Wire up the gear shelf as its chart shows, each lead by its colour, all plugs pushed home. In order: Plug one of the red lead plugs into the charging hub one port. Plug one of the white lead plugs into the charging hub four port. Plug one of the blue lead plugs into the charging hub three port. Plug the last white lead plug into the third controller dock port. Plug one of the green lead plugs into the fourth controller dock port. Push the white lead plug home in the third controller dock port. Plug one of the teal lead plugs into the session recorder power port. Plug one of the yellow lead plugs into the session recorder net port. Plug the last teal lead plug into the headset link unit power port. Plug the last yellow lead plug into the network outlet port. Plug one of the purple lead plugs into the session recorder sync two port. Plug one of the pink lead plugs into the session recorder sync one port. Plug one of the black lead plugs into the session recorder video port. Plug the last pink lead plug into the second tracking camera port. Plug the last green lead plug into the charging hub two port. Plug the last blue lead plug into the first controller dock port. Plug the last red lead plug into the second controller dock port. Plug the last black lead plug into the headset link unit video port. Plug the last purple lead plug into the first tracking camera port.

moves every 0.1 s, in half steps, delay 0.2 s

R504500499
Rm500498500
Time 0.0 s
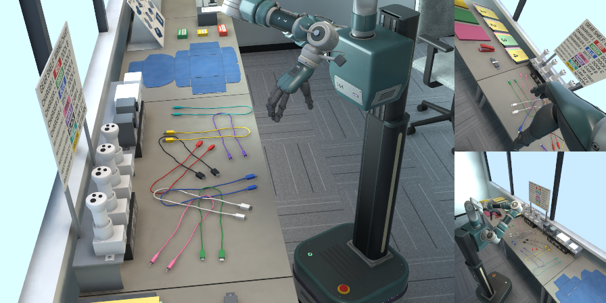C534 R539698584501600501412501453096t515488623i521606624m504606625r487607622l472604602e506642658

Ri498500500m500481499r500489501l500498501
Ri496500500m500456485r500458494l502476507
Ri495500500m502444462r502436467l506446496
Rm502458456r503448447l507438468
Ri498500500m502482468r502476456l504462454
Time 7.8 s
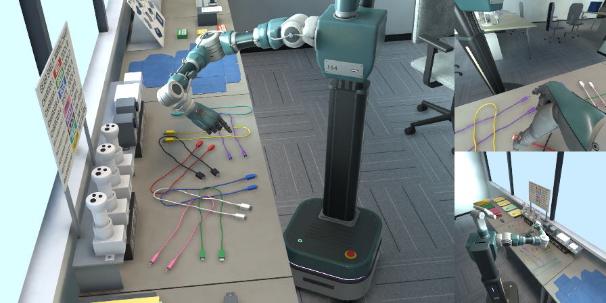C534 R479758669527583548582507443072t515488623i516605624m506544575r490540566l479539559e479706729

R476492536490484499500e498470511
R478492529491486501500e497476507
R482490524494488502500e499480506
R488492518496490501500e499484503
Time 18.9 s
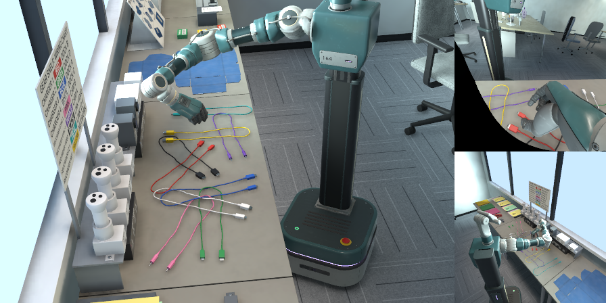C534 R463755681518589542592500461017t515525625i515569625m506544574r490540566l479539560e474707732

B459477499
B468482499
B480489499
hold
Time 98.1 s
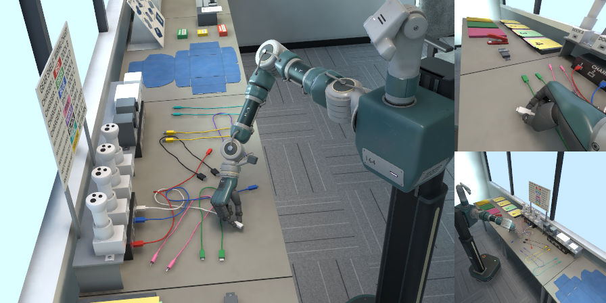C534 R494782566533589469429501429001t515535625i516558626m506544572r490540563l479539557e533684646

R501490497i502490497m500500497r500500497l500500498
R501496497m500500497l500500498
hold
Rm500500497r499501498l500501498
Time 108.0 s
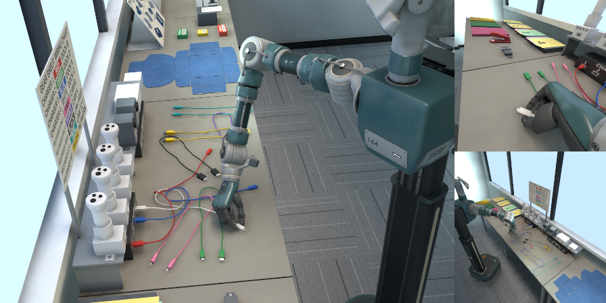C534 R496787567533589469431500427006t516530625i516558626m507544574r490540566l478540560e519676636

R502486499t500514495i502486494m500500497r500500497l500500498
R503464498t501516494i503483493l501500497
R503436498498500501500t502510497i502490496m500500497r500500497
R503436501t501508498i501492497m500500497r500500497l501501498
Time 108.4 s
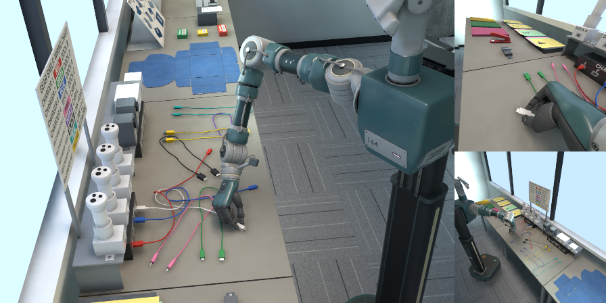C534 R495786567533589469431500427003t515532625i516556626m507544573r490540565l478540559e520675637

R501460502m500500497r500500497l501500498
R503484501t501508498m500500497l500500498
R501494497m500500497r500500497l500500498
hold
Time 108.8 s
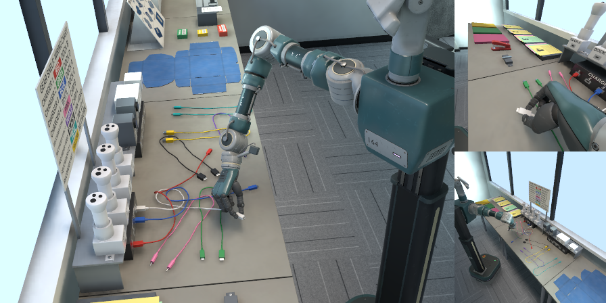C534 R496775567533589468431499427003t515532624i516556626m507544569r490540561l479540556e527671642

Rm500500497r500501497l500501498
hold
hold
Rt502508498m500501498r499501499l500501498
R503496501
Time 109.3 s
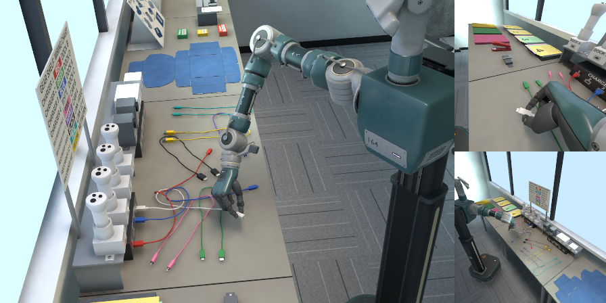C534 R496774566533589468431500427004t515532624i516556626m507544565r490541558l479541553e528671643

hold
Rr500502499
hold
hold
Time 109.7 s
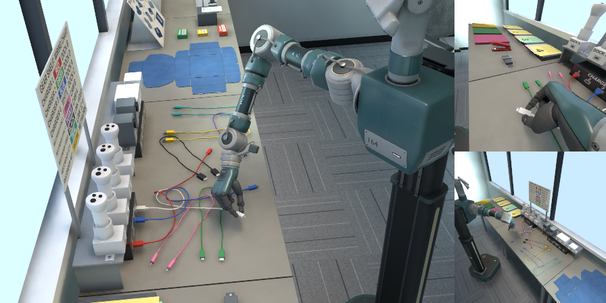C534 R496774567533589468431500427004t516532624i516556626m507545563r490541557l478542551e528671643

R492474503502510499500
R481452508501524497500
R469454511499540498500
R458468513499552498500
R452478515499558498500
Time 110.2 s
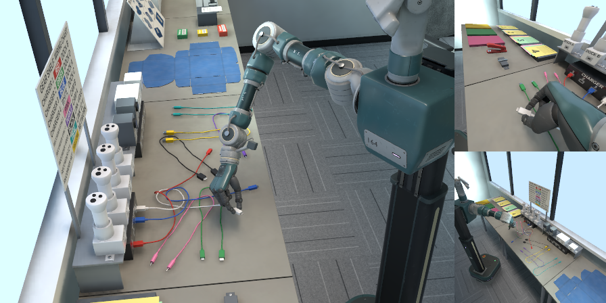C534 R493769567531589466426501433004t516532624i516556626m507545563r490543556l478542551e531668645

R450484514497560499500
R450486514497560499500t501509497i502491497
R450488514497560499500i501492497e505514504
R450488514498560501500e499516503
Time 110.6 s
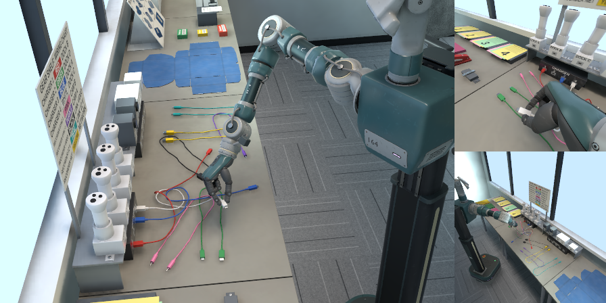C534 R483765570516588455405501469004t516532624i516556626m507545563r490543556l478542551e535665646

R450486512497560502500
R450486512497560502500i502490497
R450488512498560501500
R450488512498560501500t500508498i501491497
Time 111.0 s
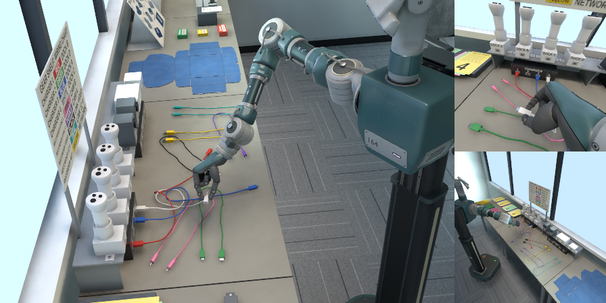C534 R471762574494587451401501513004t516532624i516557626m507545563r490543556l478542551e534668646

R450486512497560502500t500510497i501489496
R450486512497560502500t501512497i502488496
R450486512499560503500t501514496i502486495
R450486512499560503500t502516495i503484494
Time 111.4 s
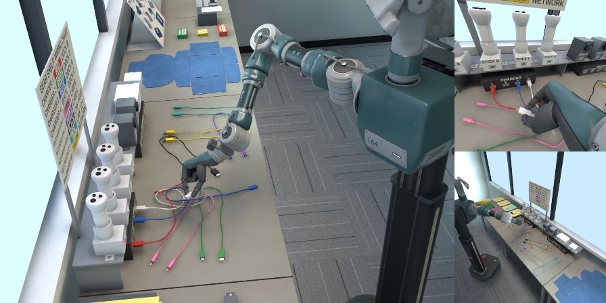C534 R459759576472586456416501555004t516532624i516556626m507545563r490543556l478542551e527671642

R449486510499560503500t501517494i503482492
R449486510499560503500t502518494
R446488509501558502500
R445490508501550502500e447506439
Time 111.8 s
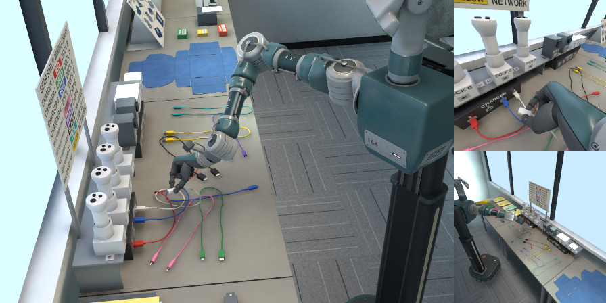C534 R446757580455584472448501585003t516532624i516556626m507545563r490543556l478542551e515674633

R445492503501542502500t501512496i502488495
R451494502501528502500t501511497i502489496
R462498501500516500500t500508498i501492497
R475498502
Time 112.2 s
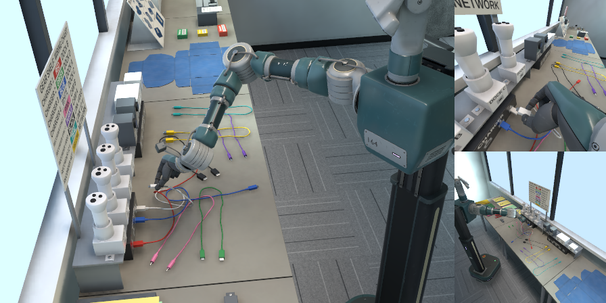C534 R434755582446584491483500599003t516532624i516556625m507545563r490543556l478542551e504676620

R488498501501502502500
R497498499
hold
hold
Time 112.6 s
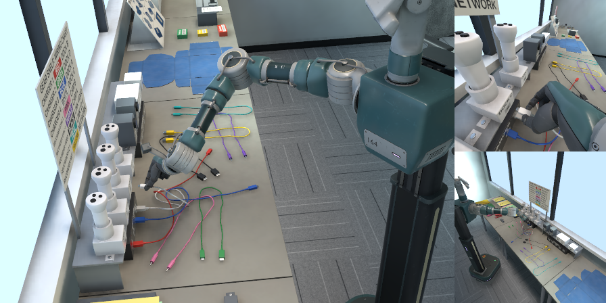C534 R427755582446584495491500600004t516532624i516556625m507545563r490543556l478542551e501677616

R487498492499516488500
R474498483501530476500
R475498481500524478500t501509497i501491497
R488498489499514488500t501509498i501492498
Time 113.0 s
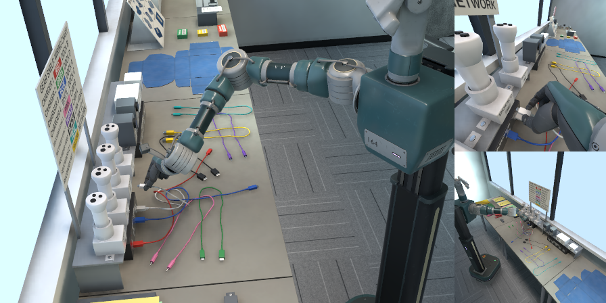C534 R426755583448585498495500600004t516532624i516556625m507545563r490543556l478542551e500677613

R497498499i501491497
Rt501508498
R503498501
Ri501492497
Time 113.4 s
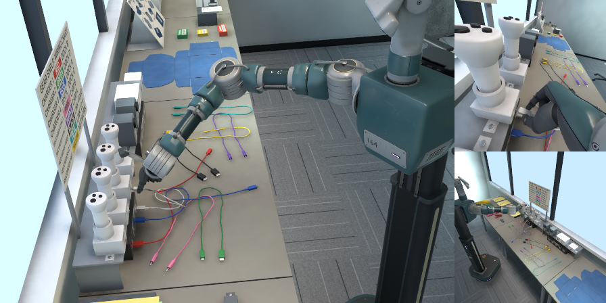C534 R422755580457590504508500600004t516532624i516557626m507545563r490543556l478542551e496679604

hold
hold
R502498499
R500498500
R497498499500498500500
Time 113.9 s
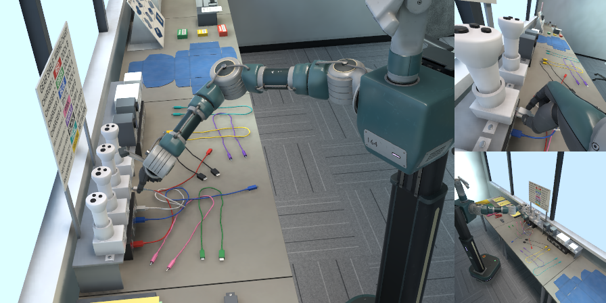C534 R422755580457590504508500600004t516532624i516556625m507545563r490543556l478542551e496679604

R494498499
R494498499
R494498499t502509498i502490497
Rt502511497i502488496
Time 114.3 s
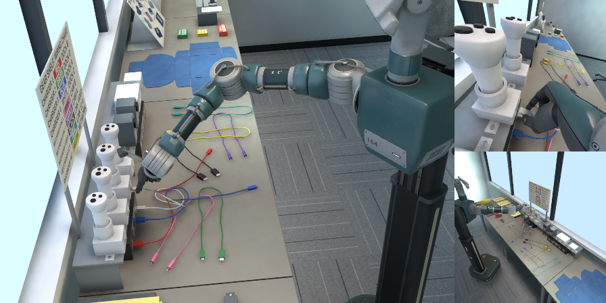C534 R421755580457590503507500600004t516532624i516557626m507545563r490543556l478542551e495679604

Rt503512496i502486495
R499498498t503514495i503484494
Rt503516495i503483493
Rt503517494i503481492
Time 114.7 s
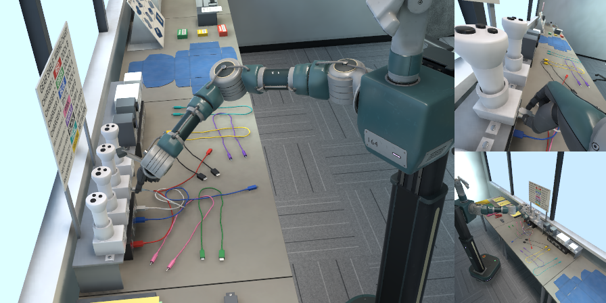C534 R421756580457590504507499600003t515533624i516557626m507545563r490543556l478542551e495679603

hold
Rt504519493i504479491
R498498497501502502500t504521492i504478490
R496498498501504502500
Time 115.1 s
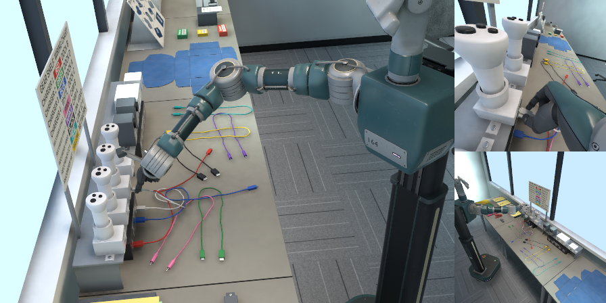C534 R421756580457590504507499600003t515533624i516556626m507545563r490543556l478542551e495679603

R493496497i504477490
R492496496498502501500t504520493
R492496496498502501500
Rt506519493
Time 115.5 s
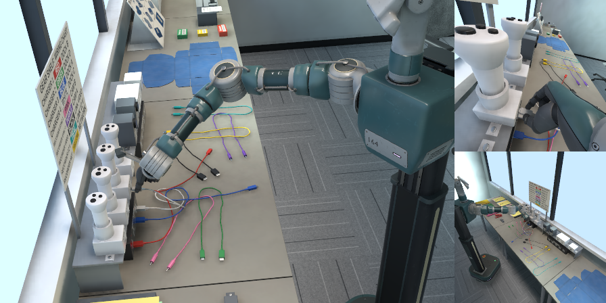C534 R420755580457590505509499600002t514534623i517557626m507545563r490543556l478542551e495680602

R492496496
hold
R493498497
hold
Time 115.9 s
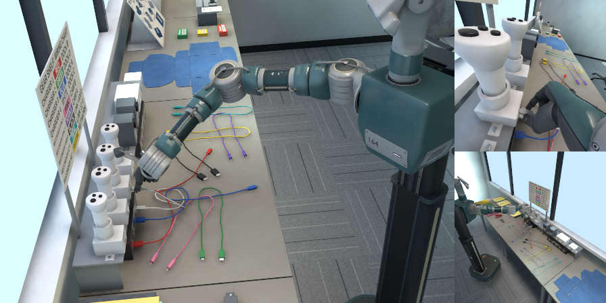C534 R419755580458590505510499599002t514534623i516557626m507545563r490543556l478542551e494680601

hold
hold
R492498496499506503500t507520493i505475489
R489496495499512503500
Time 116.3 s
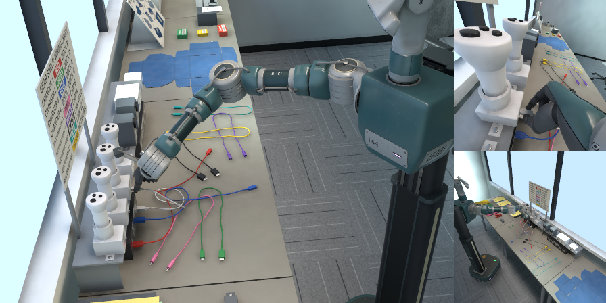C534 R419755580458590505510499599002t514534623i516557626m507545563r490543556l478542551e494680601

R488498493498516501500
R489498495500516500500
R489498495500512500500
R489498495499508503500t510520493e494496480
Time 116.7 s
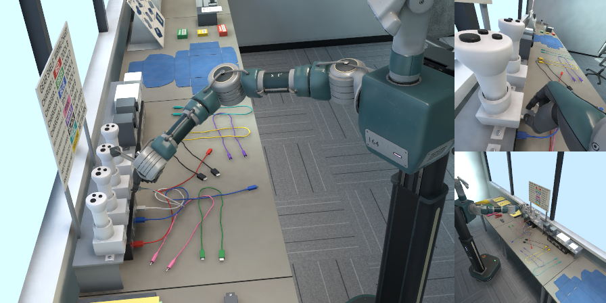C534 R418755580458590509519499598002t513535623i516557626m507545563r490543556l478542551e493681598

R489498495499508503500
R488498496499508503500
hold
hold
